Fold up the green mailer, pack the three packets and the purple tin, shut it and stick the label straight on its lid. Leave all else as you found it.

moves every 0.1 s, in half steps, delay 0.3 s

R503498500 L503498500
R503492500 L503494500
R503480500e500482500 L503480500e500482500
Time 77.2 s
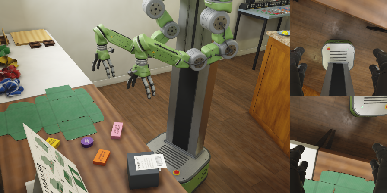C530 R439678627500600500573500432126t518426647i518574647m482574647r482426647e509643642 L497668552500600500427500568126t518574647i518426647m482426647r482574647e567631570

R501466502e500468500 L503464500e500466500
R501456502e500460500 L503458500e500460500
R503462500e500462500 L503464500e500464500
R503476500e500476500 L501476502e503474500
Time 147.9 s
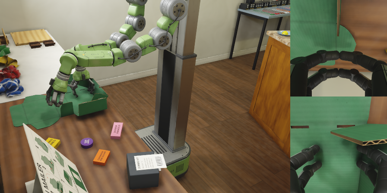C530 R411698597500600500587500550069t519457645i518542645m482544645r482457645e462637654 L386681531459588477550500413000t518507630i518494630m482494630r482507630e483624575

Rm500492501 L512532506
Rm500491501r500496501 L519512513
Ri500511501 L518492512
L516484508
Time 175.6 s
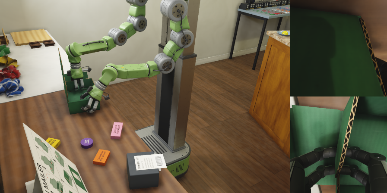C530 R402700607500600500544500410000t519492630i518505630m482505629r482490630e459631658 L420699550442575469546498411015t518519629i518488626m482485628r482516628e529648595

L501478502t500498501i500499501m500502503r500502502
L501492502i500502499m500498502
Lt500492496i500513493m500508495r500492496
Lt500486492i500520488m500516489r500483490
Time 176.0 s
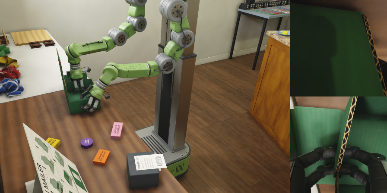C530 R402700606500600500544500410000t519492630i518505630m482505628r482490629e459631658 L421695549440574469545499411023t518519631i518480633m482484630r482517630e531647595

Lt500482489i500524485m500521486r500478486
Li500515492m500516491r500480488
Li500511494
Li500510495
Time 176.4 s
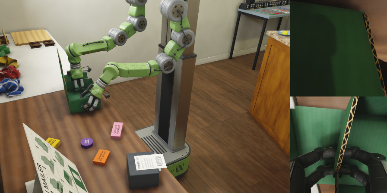C530 R402700606500600500544500410000t519492630i518505630m482505628r482490629e459631658 L420695549440573468546499411011t518517630i518490627m482489627r482514629e531647595

hold
L501498504
hold
hold
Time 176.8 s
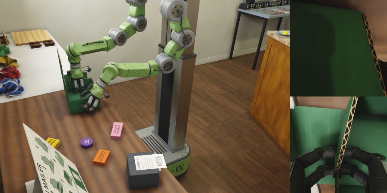C530 R402700606500600500544500410000t519492630i518505630m482505628r482490629e459631658 L421695549440573467546498411008t517516630i518492627m482490627r482513629e531647595

L502494503t501488492i500507497m500511494r500485491
Lt501497499i500500502m500500502r500498500
Lt501491496i500509497m500509497r500489495
L502500503t501485491i500517490m500517490r500481488
L501502502t500482488i500519486m500520486r500477484
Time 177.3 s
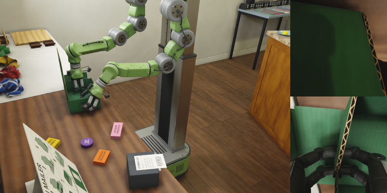C530 R402700606500600500544500410000t519492630i518505630m482505628r482490629e459631658 L420695549440573467546498411009t518517631i518491628m482490628r482514629e531647595

Li500517487m500518487r500478485
Ri501481486m501479483r501524480 Lm500518487
hold
hold
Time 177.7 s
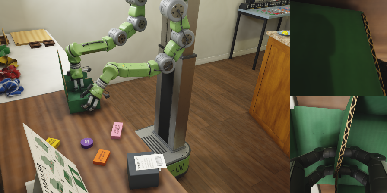C530 R402700606500600500544500410000t519492630i518505630m482505628r482490629e459631658 L420695549440573467546498411005t518515631i518494628m482492628r482513629e531647595

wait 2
Ri501481486m501479483r501524480 L502500503t501487492i500512491m500514490r500482489
Ri501481486m501479483r501524480 L504504502t501489494i500509494m500511493r500485492
Ri501481486m501479483r501524480 L504510502t501491494i500507495m500509494r500488493
Ri501481486m501479483r501524480 L502514503t500492495i500505496m500507495r500489495
Ri501481486m501479483r501524480 L501516502i500505496m500506496r500491495
Ri501481486m501479483r501524480 L501516502t500493496i500504497m500505497r500492496
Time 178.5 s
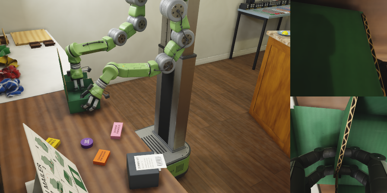C530 R402700606500600500544500410000t519492630i518505630m482505628r482490629e459631658 L421696549440573467546498411005t518516631i518494628m482492629r482513630e531647595

Ri501481486m501479483r501524480 L502520503t501494497
Ri501481486m501479483r501524480 L502524503i500503498m500504498r500493497
Ri501481486m501479483r501524480 L504528502
R500500500i501481486m501479483r501524480 L504530502t500495497i500503499
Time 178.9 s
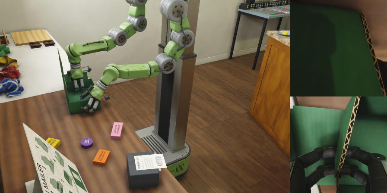C530 R402700607500600500544500410000t519492630i518505630m482505628r482490629e459631658 L420698549439573468546499411006t518515631i518493628m482491628r482513629e531648595

Ri501481486m501479483r501524480 L504532502m500503499r500494497
Ri501481486m501479483r501524480 Li500502499
Rt499512493i501481486m501479484r501524480 L504532502r500494498
Ri501481486m501479484r501524480 Lt500496499r500495499
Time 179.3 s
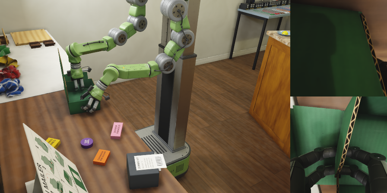C530 R402700607500600500544500410000t519492630i518505630m482505628r482490629e459631658 L420698549439573468546499411006t519515630i518493627m482491628r482513629e530648595

Ri501481486m501479483r501524480 L504532502t500499500i500501500m500501500r500498500
Ri501480485m501479483r501524480 Lt500501500i500499500m500499500r500501500
Ri501480485m501479483r501524480 Lt500501500
Ri501480485m501479483r501524480 L504528502t500502499i500498500m500498500r500501499
Ri501480485m501479483r501524480 L504528502t500502500i500497501m500497500r500502500
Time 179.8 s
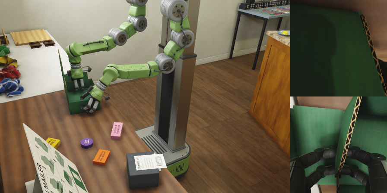C530 R402700607500600500544500410000t518492630i518505630m482505628r482490629e459631658 L420699549440574468546499411007t519516630i518493628m482491628r482514629e530648595

Ri501480485m501479483r501524480 Lt500504500i500495501m500496500r500504500
Ri501480485m501479483r501524480 Li500494502
Ri501480485m501479483r501524480 Li500494502r500502500
Ri501480485m501479483r501524480 Li500494503r500499500
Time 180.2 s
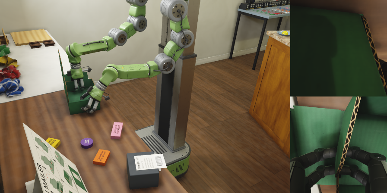C530 R402700607500600500544500410000t518492630i518505630m482505628r482490629e459631658 L420699549440574470545499411011t519519630i518492626m482489628r482516629e530648595

Rt500512492i501480485m501479483r501524480 Lt500501500i500494503r500498500
Ri501480485m501479483r501524480 Li500494504
Ri501480485m501479483r501524480 L504528499
Ri501480485m501479483r501524480
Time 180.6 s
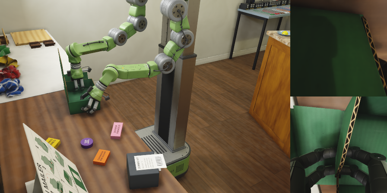C530 R402700607500600500544500410000t518492630i518505630m482505628r482490629e459631658 L420699550441575470545499411016t519521630i518489626m482486628r482518629e529648595

Ri501480485m501479483r501524480 L506530501t500499500i500494505
Ri501480485m501479483r501524480 Lt500498500
Ri501480485m501479483r501524480 Li500493505
Ri501480485m501479483r501524480 Li500493506
Ri501480485m501479483r501524480
Ri501480485m501479483r501524480 L504528499
Ri501480485m501479484r501524480 L504510499i500492507
L506492498
L505480496
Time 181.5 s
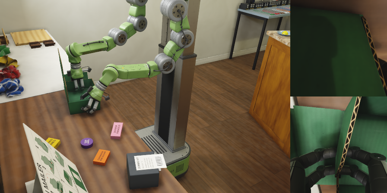C530 R402700607500600500544500410000t518492630i518505630m482505628r482490629e459631658 L420699549441575470545500411015t519520630i518489626m482486628r482517629e529648595

L503472498t500495501i500494505m500500503r500499502
Lt500496501i500501500m500497503r500501502
L506494501t500493497i500512493m500507497r500492496
Lt500487492i500522486m500517489r500484490
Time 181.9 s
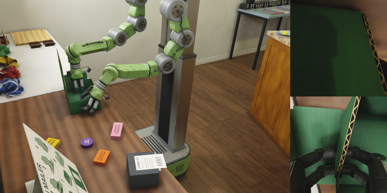C530 R401700606500600500544500410000t518492630i518505630m482505628r482490629e459631658 L420696549440574469545500411022t519520630i518482632m482486628r482517629e531647595

Lt500483488i500525482m500521485r500478485
Li500516490m500516490r500480487
Li500512493m500514492
Lr500481488
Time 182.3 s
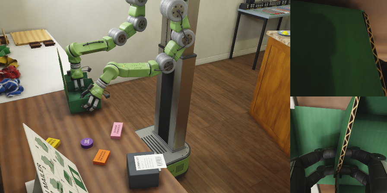C530 R402699606500600500544500410000t518492630i518505630m482505628r482490629e459631658 L421695549440573468546499411010t519517631i518491627m482490627r482514629e531647595

hold
hold
R502504503500502500500 Lt499492495i500506497m500507496r500490495
R502506503500504500500 L500496500t500501500i500501500m500501500r500499500
R500508503500506500500 L494496495506510501500i500499500m500499500r500501500
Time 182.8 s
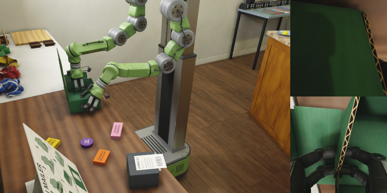C530 R402699606500600500544500410000t518492630i518505630m482505628r482490629e459631658 L421695549440573467546498411008t520516630i518492627m482491627r482514629e531647595

R500508503500508500500 L487496492506514501500t500501500i500498500m500498500r500501500
R501506504500508500500 L485496489503516500500t500501499i500498499r500501499
R499504506502506499500 L489496488501514502500t499494498i500501501m500501501r500497499
L495498494503510500500t499487494i500511495m500510496r500488494
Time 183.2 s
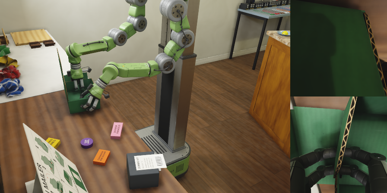C530 R402700606500600500542500409000t518492630i518505630m482505628r482490629e459631658 L420695549440573469545499411011t519519631i518491628m482490628r482515630e530647595

Lt499483491i500520488m500519489r500480488
R502502503500500500500 L502502499t500485491i500521486m500521486r500481488
R502500503 L502500499t500487492r500483489
hold
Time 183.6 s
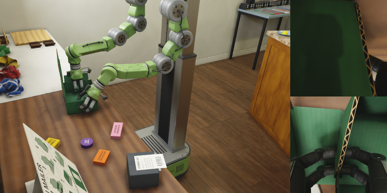C530 R402701606500600500538500407000t518492630i518505630m482505628r482490629e459631658 L417695547437574475537500407007t519513629i518491629m482489629r482511628e527647593

hold
hold
hold
hold
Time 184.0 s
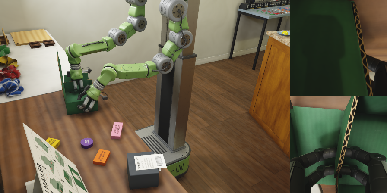C530 R402701606500600500537500407000t518492630i518505630m482505628r482490629e459631658 L417695547437574475536499407005t518512629i518492629m482490629r482511628e527647593

R502502503500498500500 L508500501501496502500
R502502503500496500500 L516500506501494502500
R502500503500492500500 L526498508501492502500
R502500503500490500500 L531498509501490502500
R502500503499492498500 L534500510500490500500
R501500502500492497500 L533500511500490500500
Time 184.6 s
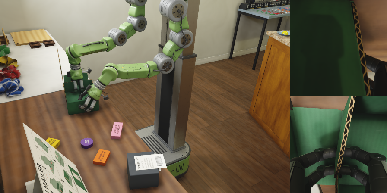C530 R402701606499600500540500409000t518492630i518505630m482505628r482490629e460632658 L420695548438574473539500408004t518512629i518492629m482490629r482511628e530647595

R500500503502494499500 L529500509500492500500
R500500503500496500500 L521500505501494502500t500491494i500516489m500516490r500486493
L514500502t500497498i500506497m500506497r500495498
Lt500501500i500500499m500499500r500501500
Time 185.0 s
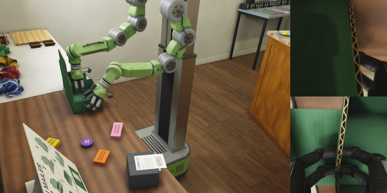C530 R402701606500600500546500411000t518492630i518505630m482505628r482490629e459632658 L426695550440574469546500411004t518511629i518491629m482491629r482511628e536647597

Lt500502500i500499500
Lt500502500i500498500m500498500r500502500
Lt500503500i500499499m500498499r500502500
Lt500505500i500494499m500494499r500506500
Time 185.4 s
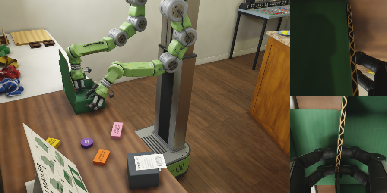C530 R402701606499600500548500412000t518492630i518505630m482505629r482490629e460632658 L427695551440573468547501412008t518513630i518489630m482489630r482512628e537647598

Lt500506500i500491499m500491500r500507501
Lt500505501i500491500m500491501r500506502
Li500493500m500496501
hold
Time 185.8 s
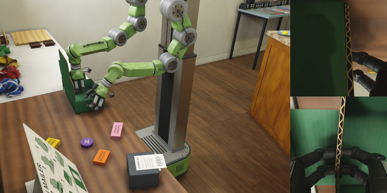C530 R402701606499600500548500412000t518492630i518505630m482505629r482490629e460632658 L427695550440573468547501412017t518517629i518484630m482484629r482516628e537647598

hold
L500502500i500501500
L492500496i500502500
L484498492i500503500
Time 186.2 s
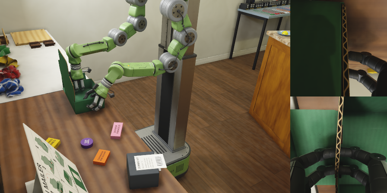C530 R402701606500600500547500412000t518492630i518505630m482505629r482490629e459632658 L427695550440574469547501412030t518521630i518475630m482478630r482520630e537647598

L480496490i500504500
L483496490
L491498494i500504500
hold
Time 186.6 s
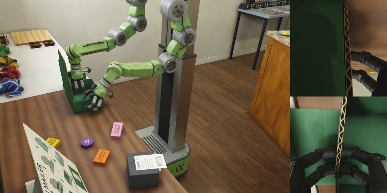C530 R402701606500600500547500412000t518492630i518505630m482505629r482490629e459632658 L424695549440574469547501412029t518521630i518476630m482478630r482520630e534647596

Li500503500
Li500503500
Rt501512491r500524481
L490500500500504500500
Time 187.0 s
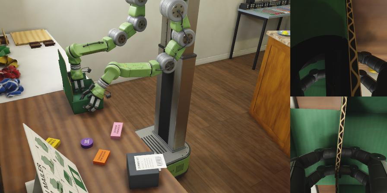C530 R402701606500600500547500411000t518492630i518505630m482505629r482490629e459632658 L423695548440573469547500412027t518521630i518478631m482478630r482520630e533647596

L480500500500508500500t500498500m500502500r500498500
R501500502 L484500499500508500500t500495500i500500499m500505500r500496500
L496500501i500499500r500496500
Lt500496500m500505500r500496500
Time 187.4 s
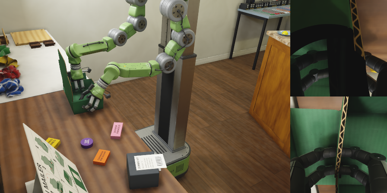C530 R402701606500600500547500412000t519492630i518505630m482505629r482490629e459632658 L420695548439573470544500410025t518521631i518480631m482479630r482520630e531647595

Lt500497500m500505500r500496500
Lm500505500r500496500
Lt500497500m500499500r500496500
Lt500497500r500496501
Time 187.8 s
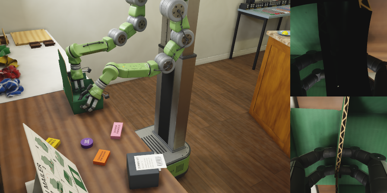C530 R402701606500600500547500412000t519492630i518505630m482505629r482490629e459632658 L420695548439574471543501410020t518515631i518479631m482484631r482515630e530647595

Lt500497500r500498501
Lt500502499i500501499m500502499r500499499
Lt500496497i500511495m500511495r500491494
Lt500490493i500519490m500519489r500483488
L501498502498500501500t500486491i500523487m500523485r500478485
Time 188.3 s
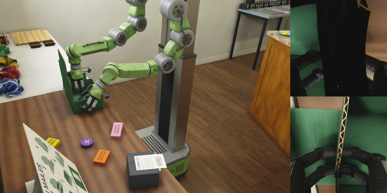C530 R402701606500600500547500412000t519492630i518505630m482505629r482490629e459632658 L420695548439574471543501410018t518512631i518478631m482483631r482512631e530647595

Lt500489493i500515491
Li500513493r500481487
hold
hold
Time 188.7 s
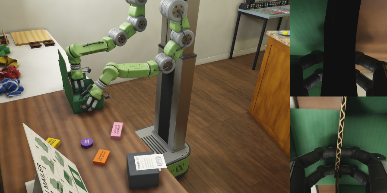C530 R402701607500600500547500412000t519492630i518505630m482505628r482490629e459632658 L420695548439574471543500410005t518509628i518488627m482488629r482509628e530647595

L500502503t500492495i500511494m500518488r500483489
L500506503t500495496i500507496m500514491r500487492
L500512503t500497498i500504498m500512493r500490494
L501518502t501498498i500502499m500510494r500492495
L501526502t501499499i500501500m500508495r500493496
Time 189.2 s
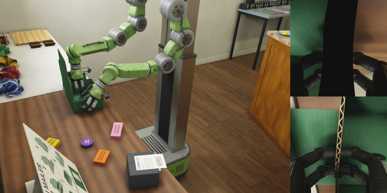C530 R402701607500600500547500411000t519492630i518505630m482505629r482490629e459632658 L420695548439574471543500410005t518508628i518488627m482488629r482508628e530647595

L501532502t500499500i500499501m500507496r500494498
L503536500t500499500i500501499m500506497
L503540500498498501500m500505498r500495498
L503542500t500499500i500501499
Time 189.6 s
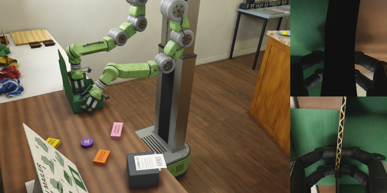C530 R402701607500600500546500411000t519492630i518505630m482505629r482490629e459632658 L420696548439574472542500409006t519509628i518487627m482488629r482509628e529647594

L503544500t499500500
L502544499i500500501m500504498r500496498
R500500497502498499500 L502544499
Lt501500500
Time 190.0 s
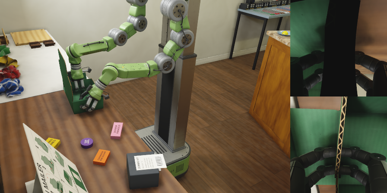C530 R402701607499600500546500411000t519492630i518505630m482505629r482490629e459632658 L420696548440575473542500409006t519510628i518487627m482488628r482509628e528647594

Lt501500500m500503499r500497499
L500542500t500499500m500501500r500499500
Lt499500500i500500499m500499500r500501500
L499542498t500501500i500498500
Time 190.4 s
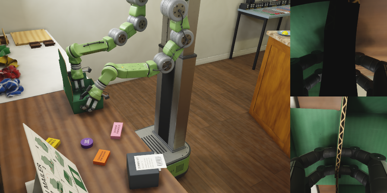C530 R402701607499600500546500411000t519492630i518505630m482505629r482490629e459632658 L420697548441577473542501409008t518510628i518487628m482488628r482509628e528647594

L500542497t500502500i500497500m500498500r500501500
Lt500503500i500497500m500497500r500502500
Lt500504500i500496500m500496500r500504500
Rt499513491i501480485m501479484r501524482 Li500499500m500497500r500504500
